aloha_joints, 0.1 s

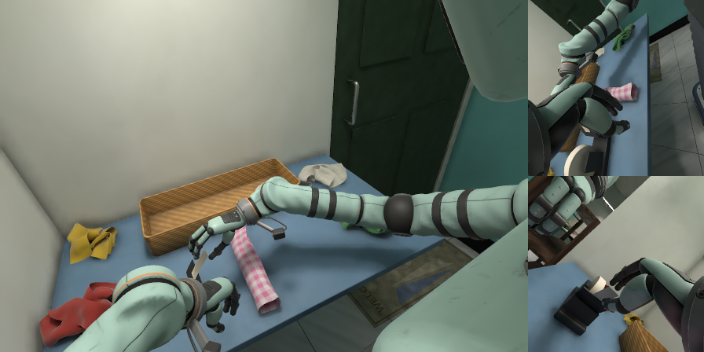R joints 61 10 -41 74 107 -49 -40, 501 191 901, 2 64 -77, 3 77 64, 26, tips 13 20 104, 18 58 106, 3 59 106. L joints 21 80 -14 144 95 -69 27, 347 207 897, -1 0 -100, -57 82 0, 20, tips 13 -23 104, 18 -56 105, 3 -55 105. Torso joints 198. Base. Camera 64 246 1370, 74 -37 -56, -49 -87 -8
[0.359, 1.395, -0.243, 2.515, 1.655, -1.209, 0.469, 0.25, 0.013, -0.023, 0.104, 0.018, -0.056, 0.105, 0.003, -0.055, 0.105, 1.072, 0.172, -0.724, 1.290, 1.876, -0.849, -0.707, 0.32, 0.013, 0.020, 0.104, 0.018, 0.058, 0.106, 0.003, 0.059, 0.106, 0.198, 0.000, 0.000, 0.000]

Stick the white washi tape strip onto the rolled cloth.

[0.359, 1.395, -0.243, 2.515, 1.655, -1.209, 0.469, 0.25, 0.013, -0.023, 0.104, 0.018, -0.056, 0.105, 0.003, -0.055, 0.105, 1.072, 0.173, -0.725, 1.292, 1.875, -0.849, -0.705, 0.24, 0.013, 0.024, 0.104, 0.018, 0.053, 0.106, 0.003, 0.054, 0.106, 0.198, 0.000, 0.000, 0.000]
